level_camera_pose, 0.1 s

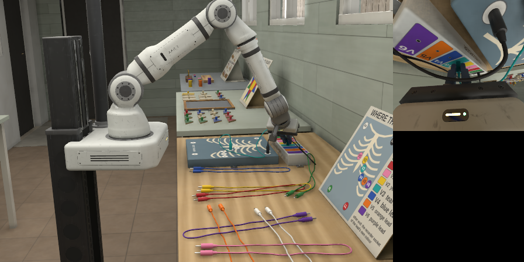R 342 445 1662, 31 73 61, -89 -1 46, 10. Base. Camera 1312, -1 23 97, 100 3 0
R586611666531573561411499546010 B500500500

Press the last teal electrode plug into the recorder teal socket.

R585611665531573561411499546020
